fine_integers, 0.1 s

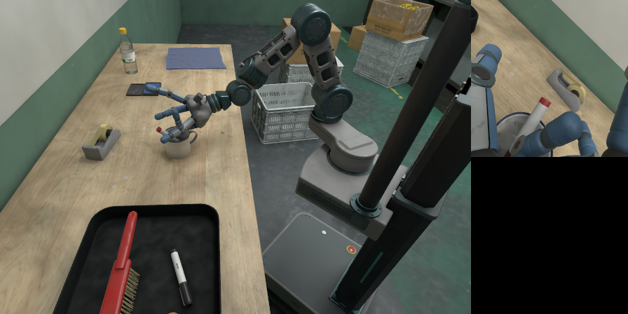R 540 409 1003, 47 83 -29, 84 -52 -12, 144, tips 0 -92 158, 124 0 138, 0 70 165, 24 0 99. Camera -102 816 1507, 48 -58 -65, -75 -66 3
54033,40859,100341,-18813,-9381,-12938,14356,0,-9230,15797,12351,0,13779,0,7026,16534,2356,0,9856

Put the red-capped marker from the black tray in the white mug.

54034,40859,100338,-18812,-9380,-12938,15800,0,-9359,15738,12392,0,13736,0,8526,16134,2353,0,9904
